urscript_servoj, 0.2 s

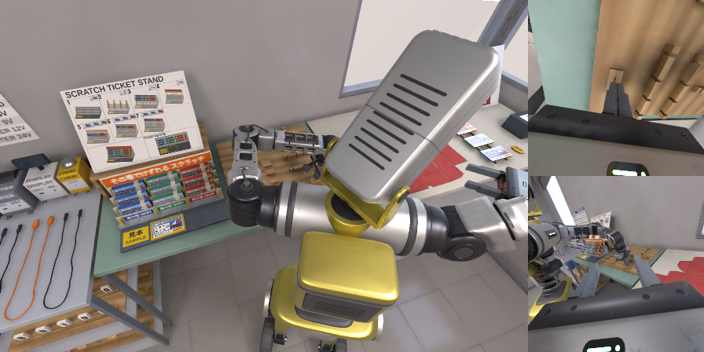R joints -10 130 -52 107 39 96 31, 291 -355 295, 30 95 0, 95 -30 0, 60. L joints 78 20 -97 97 66 -85 20, 443 51 47, 19 10 -98, 85 48 22, 1. Torso joints 456. Base. Camera -286 97 852, 64 16 -75, 20 -98 -3
servoj([-0.1671, 2.2646, -0.9033, 1.8607, 0.6891, 1.6826, 0.5437]) # right
rq_move(115) # right
servoj([1.3673, 0.3457, -1.6844, 1.6992, 1.1455, -1.4851, 0.3526]) # left
rq_move(254) # left
set_torso([0.456])
set_base([0.000, 0.000, 0.0000])

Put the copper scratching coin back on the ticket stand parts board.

servoj([1.3602, 0.3438, -1.6891, 1.6893, 1.1402, -1.4783, 0.3430]) # left
set_base([0.000, 0.000, -0.0001])
